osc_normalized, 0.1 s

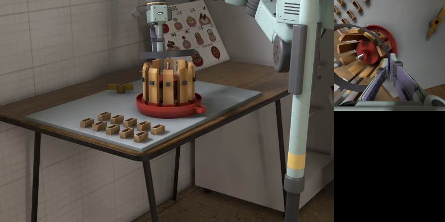R 708 85 185, -20 9 -98, 88 -42 -22, 1. Camera -679 1269 554, 72 -63 -30, -66 -75 -1

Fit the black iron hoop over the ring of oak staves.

[-0.001, -0.002, -0.036, 0.000, 0.000, 0.000, 1.00]
